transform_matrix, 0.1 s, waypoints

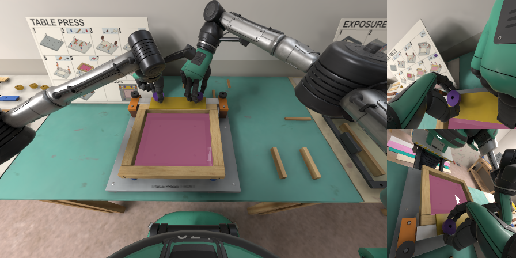R 529 -17 103, 0 0 -100, -81 59 0, 35, tips 15 24 125, 24 73 126, 6 73 125, -10 41 66, -22 40 59. L 528 125 102, 0 0 -100, -90 -43 -1, 35, tips 15 -22 124, 23 -73 125, 6 -71 126, -10 -40 66, -21 -39 60. Base. Head 0 46. Camera 143 0 442, 57 0 -82, 0 -100 0
right matrix: -0.587 -0.809 -0.002 0.529 -0.809 0.587 -0.004 -0.017 0.005 -0.001 -1.000 0.103; gripper: 0.035; thumb: 0.015 0.024 0.125; index: 0.024 0.073 0.126; middle: 0.006 0.073 0.125; ring: -0.010 0.041 0.066; little: -0.022 0.040 0.059
left matrix: 0.432 -0.902 0.004 0.528 -0.902 -0.432 0.005 0.125 -0.003 -0.005 -1.000 0.102; gripper: 0.035; thumb: 0.015 -0.022 0.124; index: 0.023 -0.073 0.125; middle: 0.006 -0.071 0.126; ring: -0.010 -0.040 0.066; little: -0.021 -0.039 0.060
base: 0.000 0.000 0.000
head: 0.001 0.808

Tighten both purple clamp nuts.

right matrix: -0.587 -0.809 -0.002 0.529 -0.809 0.587 -0.004 -0.016 0.005 -0.001 -1.000 0.103; gripper: 0.018; thumb: 0.016 0.035 0.122; index: 0.023 0.066 0.124; middle: 0.006 0.066 0.124; ring: -0.010 0.041 0.064; little: -0.021 0.040 0.057
left matrix: 0.432 -0.902 0.003 0.527 -0.902 -0.432 0.004 0.125 -0.002 -0.005 -1.000 0.102; gripper: 0.014; thumb: 0.016 -0.041 0.119; index: 0.023 -0.063 0.123; middle: 0.006 -0.062 0.122; ring: -0.010 -0.040 0.064; little: -0.021 -0.039 0.058
base: 0.000 0.001 0.000
head: 0.002 0.796
